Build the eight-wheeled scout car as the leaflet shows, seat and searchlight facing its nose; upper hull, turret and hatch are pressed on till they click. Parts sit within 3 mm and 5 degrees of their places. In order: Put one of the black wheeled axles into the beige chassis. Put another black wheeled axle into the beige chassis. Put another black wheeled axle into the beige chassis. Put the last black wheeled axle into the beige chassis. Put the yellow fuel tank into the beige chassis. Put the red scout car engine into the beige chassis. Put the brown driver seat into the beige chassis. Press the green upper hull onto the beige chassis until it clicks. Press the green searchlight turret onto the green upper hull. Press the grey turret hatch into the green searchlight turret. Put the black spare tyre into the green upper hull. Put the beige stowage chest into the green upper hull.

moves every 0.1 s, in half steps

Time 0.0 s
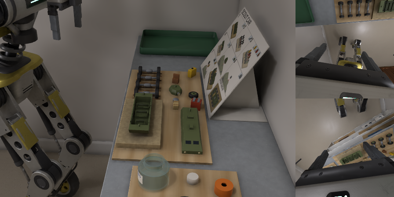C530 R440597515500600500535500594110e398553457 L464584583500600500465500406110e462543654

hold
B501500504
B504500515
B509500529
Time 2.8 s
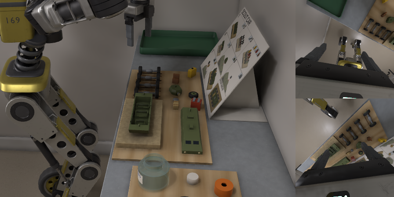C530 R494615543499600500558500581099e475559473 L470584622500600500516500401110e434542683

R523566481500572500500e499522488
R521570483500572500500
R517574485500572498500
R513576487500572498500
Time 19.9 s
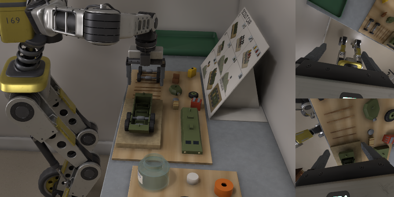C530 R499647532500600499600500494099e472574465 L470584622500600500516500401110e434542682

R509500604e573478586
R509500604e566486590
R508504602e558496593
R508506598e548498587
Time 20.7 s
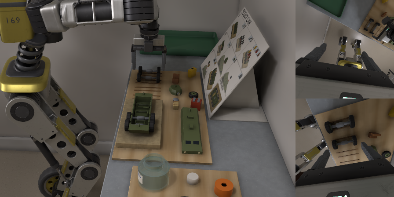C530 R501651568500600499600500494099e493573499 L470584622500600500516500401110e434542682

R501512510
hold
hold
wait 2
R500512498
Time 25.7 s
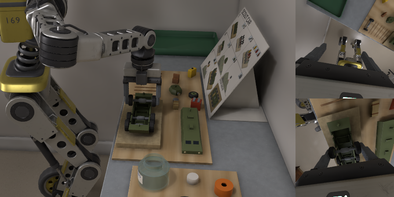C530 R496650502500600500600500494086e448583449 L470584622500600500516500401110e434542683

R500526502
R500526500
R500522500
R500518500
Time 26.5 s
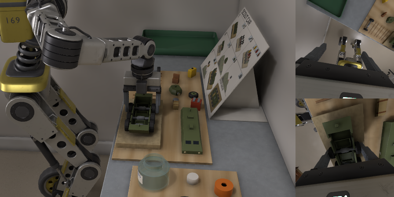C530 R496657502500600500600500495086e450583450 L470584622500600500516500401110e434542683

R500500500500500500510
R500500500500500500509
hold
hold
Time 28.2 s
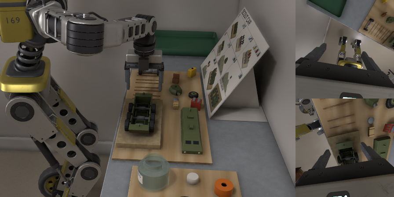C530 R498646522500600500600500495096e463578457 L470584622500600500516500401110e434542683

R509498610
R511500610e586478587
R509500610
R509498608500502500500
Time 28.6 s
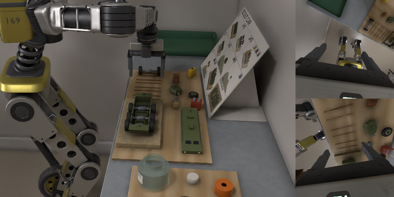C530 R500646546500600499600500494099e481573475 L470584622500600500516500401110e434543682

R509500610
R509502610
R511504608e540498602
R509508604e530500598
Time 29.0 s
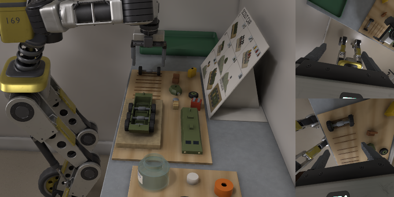C530 R501646569500600499600500494099e493573498 L470584622500600500516500401110e434543682

R508514592
R507520576
R505524548
R502524524
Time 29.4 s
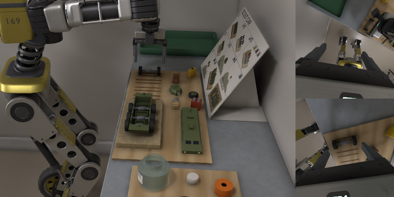C530 R502651583500600499600500494099e496576514 L470584622500600500516500401110e433543682

R501516508
hold
hold
hold
hold
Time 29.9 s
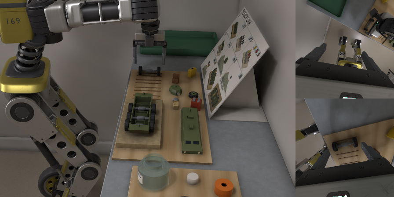C530 R502652584500600500600500494099e496577515 L470584622500600500516500401110e433543682

R502512498
R502526498
R500538498
R500542500502500500500
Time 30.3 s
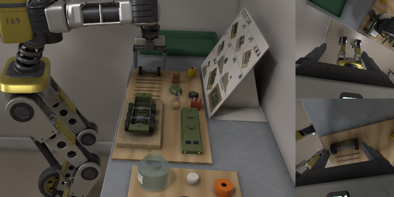C530 R503658583500600500600500494099e497580515 L470584622500600500516500401110e433543682

R500534500
R500522500
R500510500
hold
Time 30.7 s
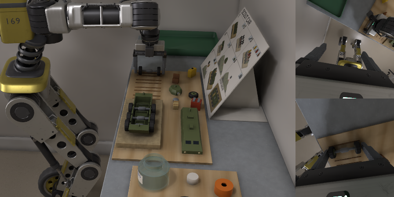C530 R503663583500600500600500494099e497583516 L470584622500600500516500401110e433543682

hold
R500500500500500500482
hold
hold
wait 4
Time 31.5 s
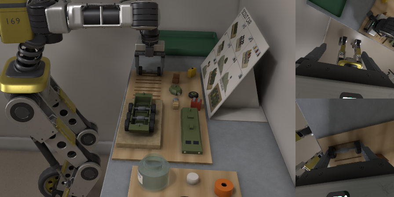C530 R503663583500600500600500494086e497583516 L470584622500600500516500401110e433543682

hold
hold
R500500500500500500494
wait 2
R500482498
R500462494
R498442476
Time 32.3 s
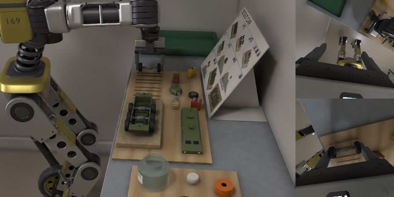C530 R502657582500600500600500494086e497580515 L470584622500600500516500401110e433543682

R495434456
R494442430
R492458412e477472415
R490478400e468480406
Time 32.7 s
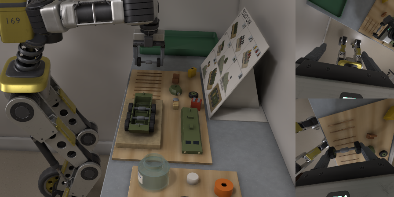C530 R501646566501600501600499494086e493573499 L470584622500600500516500401110e433543682

R490490396e462492406
R491498396e454500405
R491500396
R490500396
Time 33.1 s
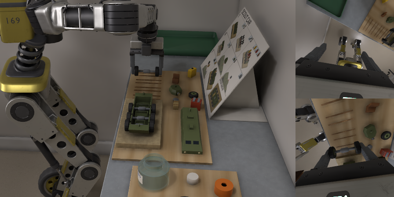C530 R499645544500600501600500494086e483573478 L470584622500600500516500401110e434543683

R490500396
R491502396
R492504400
R492508412
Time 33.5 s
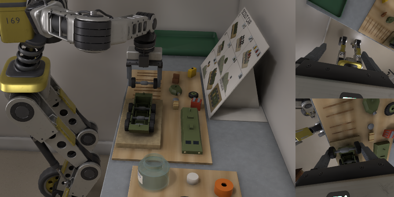C530 R498646522500600501600500494086e467577460 L470584622500600500516500401110e433543683

R494510430
R495514452
R498514472
R499510486
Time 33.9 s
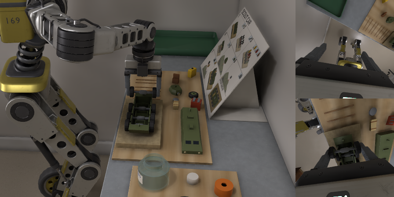C530 R497649513500600500600500494086e458581454 L470584622500600500516500401110e433543683

R500504496
hold
hold
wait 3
R500506500
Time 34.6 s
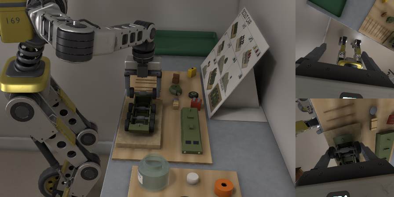C530 R497649512500600500600500494086e457581453 L470584622500600500516500401110e434543683

R500514500
R500522500
R500526500e508496505
R500526500e508496505
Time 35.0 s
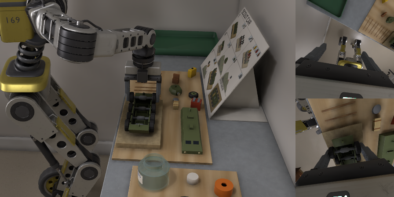C530 R497654512500600500600500494086e458581454 L470584622500600500516500401110e434542683

R502522500500500500500e506502504
R500518500
R500512502
hold
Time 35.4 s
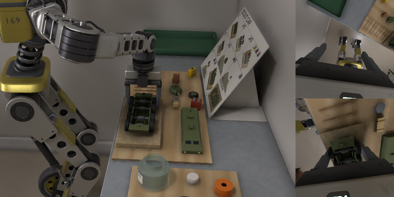C530 R497657513500600500600500494086e459582455 L470584622500600500516500401110e434543683

hold
R500500500
hold
R500500500500500500510
R500500500500500500509
hold
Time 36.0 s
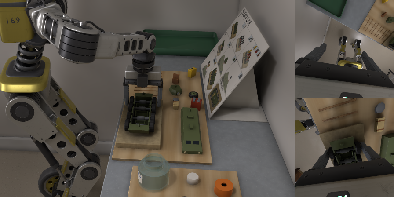C530 R497657513500600500600500494095e459582455 L470584622500600500516500401110e434543683

hold
hold
hold
hold
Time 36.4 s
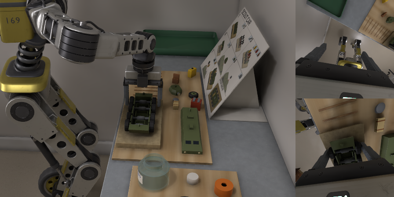C530 R497657513500600500600500494095e459582455 L470584622500600500516500401110e434543683

hold
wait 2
R500482500
R500466502
R504458506
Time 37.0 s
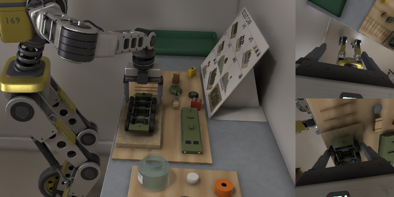C530 R497654513500600500600500494095e459581454 L470584622500600500516500401110e434543683

R509460513500502502500
R524468535500506500500
R542478556500512500500
R553486573500516500500
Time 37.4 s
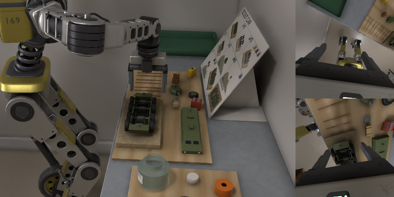C530 R502647520500600500599500489095e466578459 L470584622500600500516500401110e434542683

R557492581500520500460e581476573
R557496585500522500460e575476579
R559498584500524500460e567490580
R559500582500526500468e559500580
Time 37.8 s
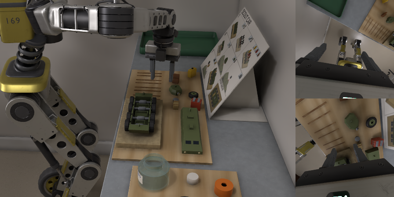C530 R514646538499600500596501473053e482574476 L470584622500600500516500401110e434543682

R559500582500528498500e551498583
R559500582500528498500e546500587
R559500582500526500500e540504592
R559502582502526500500
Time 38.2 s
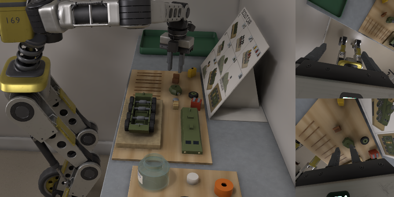C530 R527646556499600499589501454030e492574496 L470584622500600500516500401110e434542683

R559502582502526498500
R557504581500522498500
R555508579500518498500
R548516567500514498500
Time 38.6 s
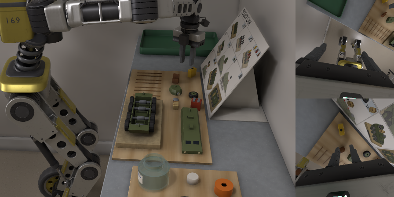C530 R539647574499600500580501439030e497578518 L470584622500600500516500401110e434542682

R537522550500510500500
R524526531500506500500
R515524515
R506514504
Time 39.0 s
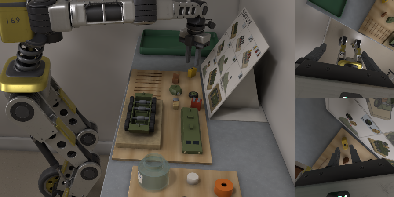C530 R545652582499600500576501435030e496584531 L470584622500600500516500401110e434542682

R502504500500500498500
hold
hold
hold
R502510498
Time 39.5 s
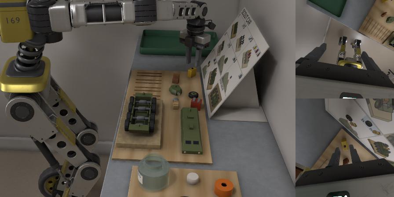C530 R545652582500600500576500435030e496584531 L470584622500600500516500401110e434543683

R502522498
R500532498
R500532500
R500526500
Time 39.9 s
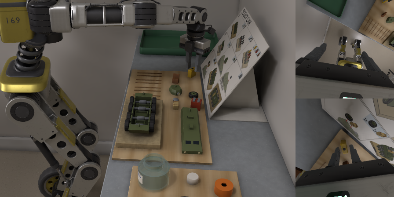C530 R545658582499600500576500435030e496587532 L470584622500600500516500401110e434543683

R500518500
hold
hold
R500500500500500498482
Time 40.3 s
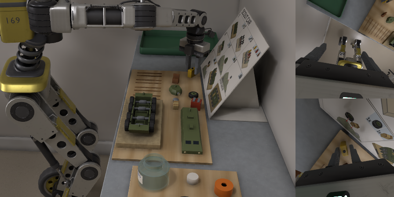C530 R545660582500600500576500435030e496589532 L470584622500600500516500401110e434543683

hold
R500500500
hold
hold
R500500500500498500495
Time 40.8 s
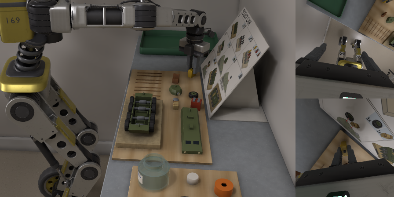C530 R545660582500600500576499435017e496588532 L470584622500600500516500401110e434543683

hold
hold
R498484500
R496464496500502502500
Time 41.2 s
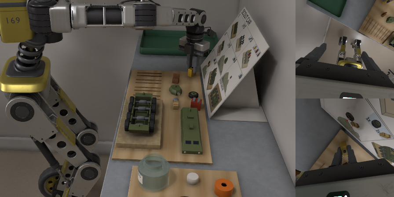C530 R545658582500600500577500436017e496588531 L470584622500600500516500401110e434543683

R491442485502504500500
R480432467500508500500
R465438446500514500500
R454454431500520502500
